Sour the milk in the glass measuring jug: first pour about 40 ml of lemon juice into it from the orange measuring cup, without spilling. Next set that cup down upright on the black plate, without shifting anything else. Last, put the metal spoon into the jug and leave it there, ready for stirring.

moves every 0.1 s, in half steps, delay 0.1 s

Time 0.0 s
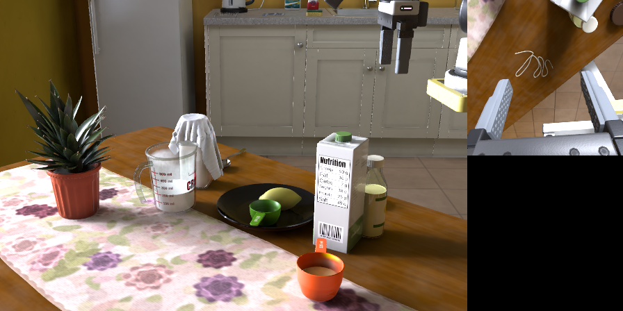C520 R560542463500600500492500600068

hold
R496502497500502500500
R490508494500508500500
R479518490502516499500
R470528486502526499500
R468534483501532497500
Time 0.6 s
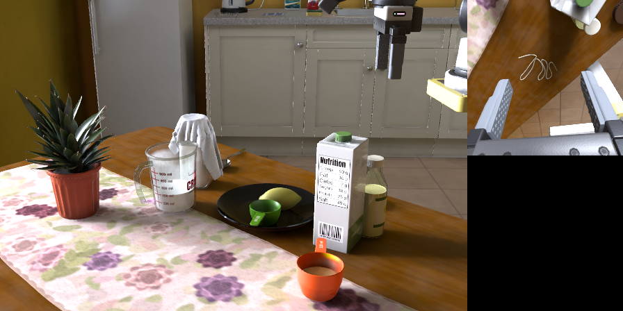C520 R557544461500600501500499600068

R471536483501536497500
R475536486502538499500
R476534488503538501500
R478534489501536502500
R478532489500536500500
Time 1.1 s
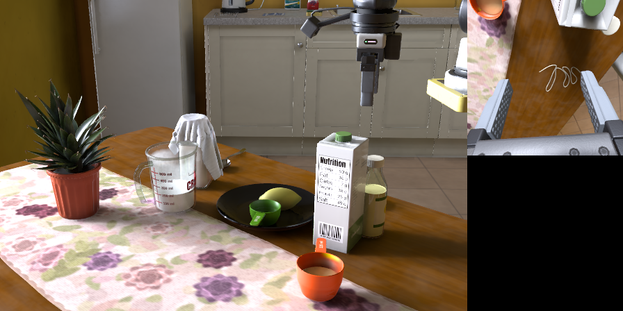C520 R550553457502600502532497595068

R481532490500536500500
R482532491500538500497
R484532490499538503500
R484532490499536503496
R485532492501536502500
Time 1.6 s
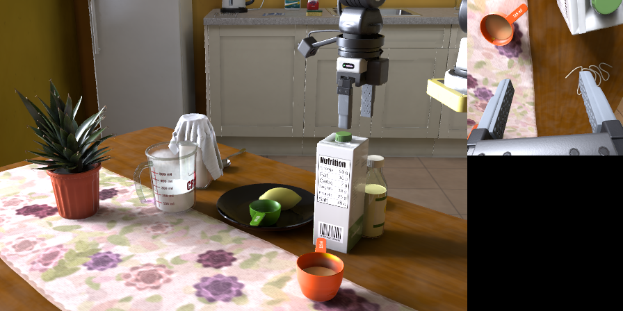C520 R545562455502600501562498578062

R485532492500536500496
R485532492498536501500
R485532492499536503497
R485532492499538503500
R486534491498538501496
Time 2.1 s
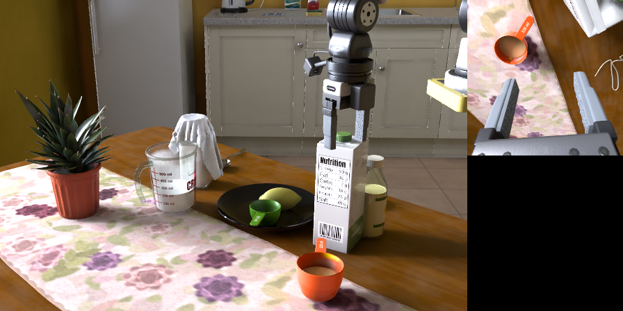C520 R541570453501600501584499554055

R486534491498536501500
R487536493500536500496
R485536492499536503500
R486538494499538503494
R486540494498536501500
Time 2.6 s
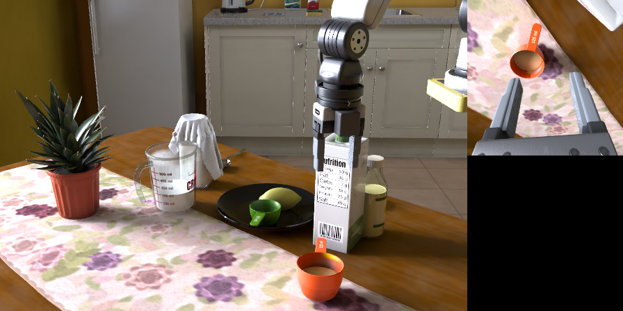C520 R538579451499600500597501523041

R485544492500536500497
R486548491500536500500
R487552493500536500500
R491552496500530500500
R494548497500520500500
